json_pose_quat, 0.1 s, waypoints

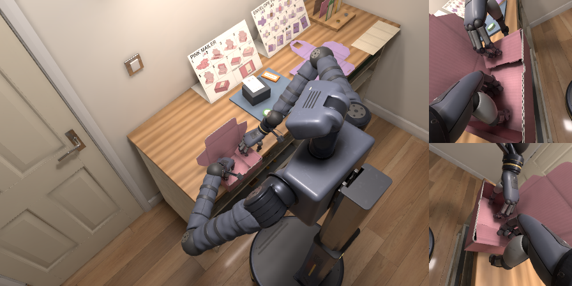R 408 -74 878, 4 8 -100, 38 92 9, 49, tips 15 12 124, 21 72 125, 4 81 125, -13 81 122, -28 90 109. L 419 68 837, 1 -1 -100, -46 89 -1, 43, tips 13 -19 123, 20 -77 125, 4 -76 125, -13 -77 121, -27 -79 109. Base. Camera -182 535 2184, 48 -33 -82, -68 -73 -11
{"right": {"position": [0.408, -0.074, 0.878], "rotation": [0.014, 0.194, 0.980, 0.044], "gripper": 0.049, "thumb": [0.015, 0.012, 0.124], "index": [0.021, 0.072, 0.125], "middle": [0.004, 0.081, 0.125], "ring": [-0.013, 0.081, 0.122], "little": [-0.028, 0.090, 0.109]}, "left": {"position": [0.419, 0.068, 0.837], "rotation": [0.006, -0.235, 0.972, -0.005], "gripper": 0.043, "thumb": [0.013, -0.019, 0.123], "index": [0.020, -0.077, 0.125], "middle": [0.004, -0.076, 0.125], "ring": [-0.013, -0.077, 0.121], "little": [-0.027, -0.079, 0.109]}, "base": [0.000, 0.000, 0.000]}

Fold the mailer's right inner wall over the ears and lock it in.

{"right": {"position": [0.413, -0.073, 0.874], "rotation": [0.006, 0.131, 0.991, 0.005], "gripper": 0.048, "thumb": [0.015, 0.013, 0.124], "index": [0.021, 0.070, 0.124], "ring": [-0.013, 0.080, 0.122], "little": [-0.027, 0.089, 0.109]}, "left": {"position": [0.418, 0.072, 0.824], "rotation": [0.002, -0.235, 0.972, -0.002], "gripper": 0.041, "thumb": [0.016, -0.020, 0.124], "index": [0.021, -0.075, 0.125]}, "base": [-0.001, 0.000, 0.000]}
